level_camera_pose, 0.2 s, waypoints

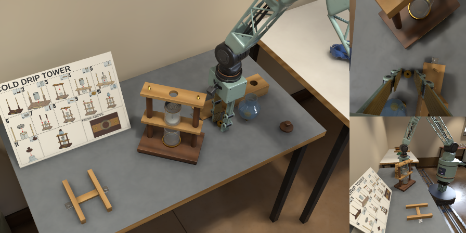R 213 1248 1123, 0 100 0, -50 0 87, 45. Base. Camera 1275, 2 74 67, 100 -3 0
R553812531500600500450500587045 B500500500

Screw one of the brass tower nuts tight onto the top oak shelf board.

R553812531500600500450500587005
